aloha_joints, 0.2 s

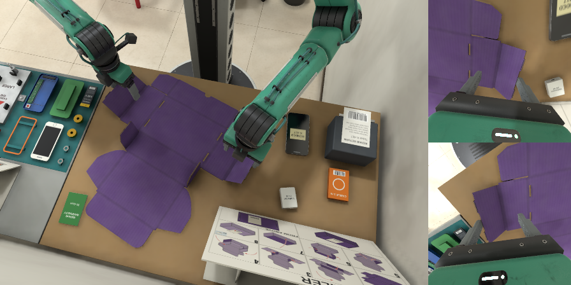R joints 20 33 -62 110 34 -85 78, 384 -118 65, 2 8 -100, 27 96 8, 83. L joints 9 27 -22 96 33 -94 7, 491 279 67, -1 -7 -100, 27 96 -7, 81. Torso joints 903. Base. Camera 790 302 876, -36 -12 -93, -28 96 -2
[0.165, 0.471, -0.377, 1.676, 0.573, -1.636, 0.120, 0.74, 0.348, 0.583, -1.086, 1.920, 0.590, -1.477, 1.357, 0.75, 0.903, 0.000, 0.000, 0.000]

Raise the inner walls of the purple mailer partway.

[0.162, 0.473, -0.364, 1.609, 0.611, -1.583, 0.068, 0.72, 0.314, 0.614, -1.078, 1.898, 0.595, -1.385, 1.326, 0.73, 0.902, 0.000, 0.000, 0.000]
